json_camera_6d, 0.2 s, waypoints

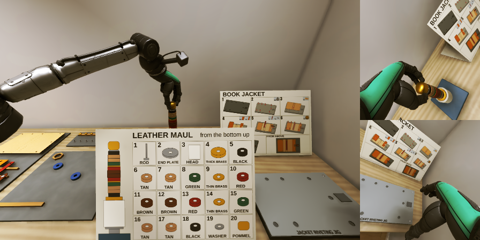R 448 88 269, 1 87 49, 33 -46 82, 96, tips 15 -12 123, 21 106 124, 4 106 125, -13 107 122, -28 104 102. L -30 -60 526, -1 87 48, -47 43 -77, 27, tips 15 -26 124, 24 -68 125, 6 -69 125, -10 -43 56, -22 -42 51. Base. Camera 465, -1 -87 -49
{"right": {"position": [0.448, 0.088, 0.269], "rotation": [-0.945, -0.152, 0.288, 0.326, -0.463, 0.824], "gripper": 0.096, "thumb": [0.015, -0.012, 0.123], "index": [0.021, 0.106, 0.124], "middle": [0.004, 0.106, 0.125], "ring": [-0.013, 0.107, 0.122], "little": [-0.028, 0.104, 0.102]}, "left": {"position": [-0.030, -0.060, 0.526], "rotation": [0.883, 0.232, -0.408, -0.469, 0.426, -0.774], "gripper": 0.027, "thumb": [0.015, -0.026, 0.124], "index": [0.024, -0.068, 0.125], "middle": [0.006, -0.069, 0.125], "ring": [-0.010, -0.043, 0.056], "little": [-0.022, -0.042, 0.051]}, "base": [0.000, 0.000, 0.000]}

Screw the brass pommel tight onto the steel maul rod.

{"right": {"position": [0.448, 0.089, 0.269], "rotation": [-0.945, -0.153, 0.288, 0.326, -0.463, 0.824], "gripper": 0.096, "thumb": [0.015, -0.012, 0.123], "index": [0.021, 0.106, 0.124], "middle": [0.004, 0.106, 0.125], "ring": [-0.013, 0.107, 0.122], "little": [-0.028, 0.104, 0.102]}, "left": {"position": [-0.029, -0.061, 0.526], "rotation": [0.999, 0.017, -0.040, -0.043, 0.488, -0.872], "gripper": 0.026, "thumb": [0.016, -0.027, 0.124], "index": [0.024, -0.067, 0.125], "middle": [0.006, -0.069, 0.125], "ring": [-0.010, -0.043, 0.055], "little": [-0.022, -0.042, 0.051]}, "base": [0.000, 0.000, 0.000]}
